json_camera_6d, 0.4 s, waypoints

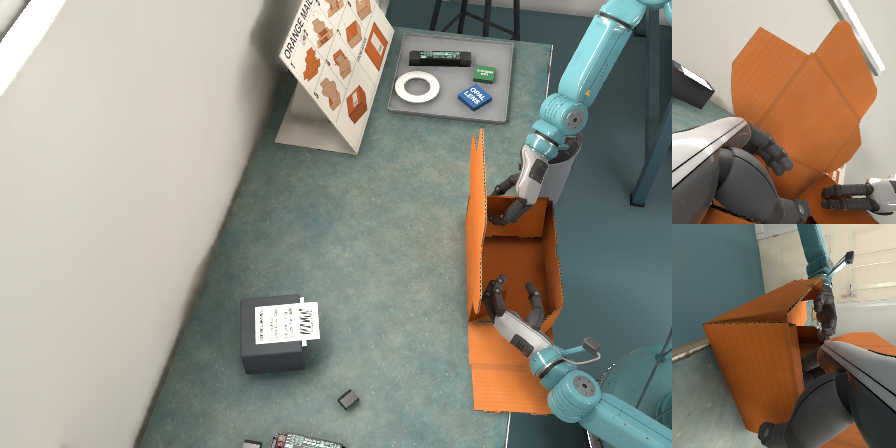R 319 -35 1567, -60 43 67, -8 81 -59, 39, tips 16 22 124, 21 78 126, 4 74 125. L 328 113 1429, 14 -75 64, 98 20 2, 38, tips 15 -21 124, 21 -73 125, 7 -76 125. Base. Camera 2114, -5 -59 -80
{"right": {"position": [0.319, -0.035, 1.567], "rotation": [0.792, 0.407, 0.454, -0.078, 0.806, -0.587], "gripper": 0.039, "thumb": [0.016, 0.022, 0.124], "index": [0.021, 0.078, 0.126], "middle": [0.004, 0.074, 0.125]}, "left": {"position": [0.328, 0.113, 1.429], "rotation": [0.149, -0.624, -0.767, 0.979, 0.204, 0.024], "gripper": 0.038, "thumb": [0.015, -0.021, 0.124], "index": [0.021, -0.073, 0.125], "middle": [0.007, -0.076, 0.125]}, "base": [0.000, 0.000, 0.000]}

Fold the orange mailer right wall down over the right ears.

{"right": {"position": [0.315, -0.037, 1.567], "rotation": [0.796, 0.376, 0.475, -0.080, 0.843, -0.533], "gripper": 0.027, "thumb": [0.016, 0.028, 0.123], "index": [0.020, 0.068, 0.125], "middle": [0.004, 0.071, 0.125]}, "left": {"position": [0.328, 0.117, 1.436], "rotation": [0.114, -0.625, -0.772, 0.982, 0.186, -0.006], "gripper": 0.038, "thumb": [0.016, -0.021, 0.124], "index": [0.022, -0.072, 0.125], "middle": [0.004, -0.073, 0.125]}, "base": [0.000, 0.000, 0.000]}
